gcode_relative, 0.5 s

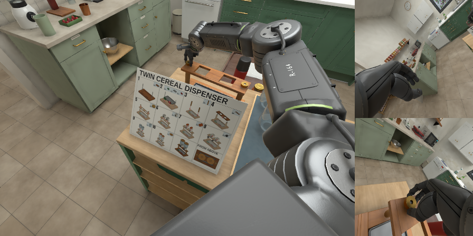R 670 -464 182, 0 0 -100, 91 -42 0, 17, tips 9 23 104, 27 54 105, 4 52 104, -8 36 47, -18 35 42. L 572 328 456, 36 -11 -93, -79 50 -36, 16, tips 13 -25 105, 20 -53 105, 5 -54 106, -8 -34 55, -18 -33 50. Base. Head -33 52. Camera 117 -42 636, 52 -33 -79, -54 -84 0

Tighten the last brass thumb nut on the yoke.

T1 G91 G1 X-0.6 Y0.6 Z0.0 A0.0 B-0.1 C-18.0 S2.2
T1 M100 (thumb) 1.0 -0.1 0.3
T1 M100 (index) -0.5 -2.4 -1.7
T1 M100 (middle) -0.5 2.6 1.1
T2 G91 G1 X-0.2 Y0.5 Z-0.1 A0.0 B0.0 C0.0 S16.7
